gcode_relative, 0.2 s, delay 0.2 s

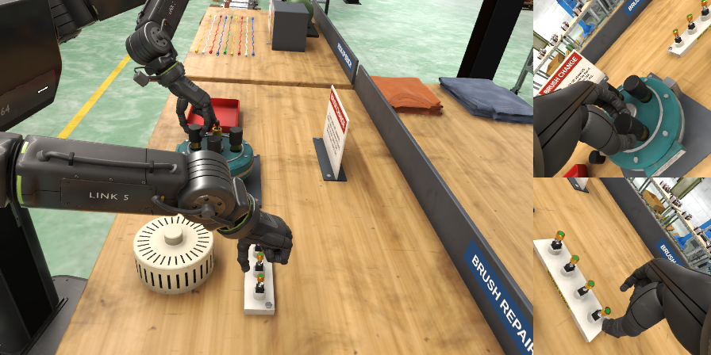R 675 -215 974, 0 0 -100, 81 58 0, 30, tips 13 10 105, 12 69 105, 5 37 62, -9 33 56, -18 33 50. L 452 101 1014, -2 -2 -100, -99 -10 2, 23, tips 11 -22 104, 20 -57 105, 5 -57 104, -9 -36 49, -18 -34 44. Base. Camera 731 -655 1435, -12 82 -56, 98 19 7

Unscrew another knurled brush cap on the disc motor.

T1 G91 G1 X-0.2 Y-0.5 Z0.0 A0.0 B0.0 C0.0 S30.8
T2 G91 G1 X-0.3 Y-0.2 Z0.5 A0.1 B-0.1 C23.9 S8.0
T2 M100 (thumb) -0.5 6.1 3.1
T2 M100 (index) 0.9 -4.1 2.0
T2 M100 (middle) 1.0 -3.9 2.4
T2 M100 (little) -0.2 -0.4 -0.9
